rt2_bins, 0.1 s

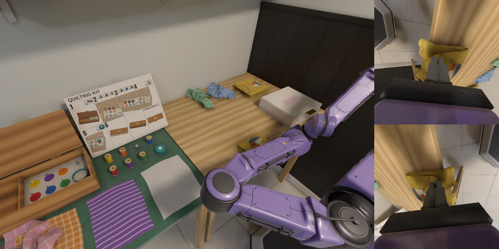R 376 -35 53, 43 15 -89, -90 6 -43, 4. L 376 85 53, 43 -10 -90, 90 6 42, 4. Base. Camera 117 636 717, 63 -39 -67, -53 -84 -2

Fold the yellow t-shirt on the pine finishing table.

0 128 128 128 128 128 128 244 128 128 128 128 128 128 244 128 128 128
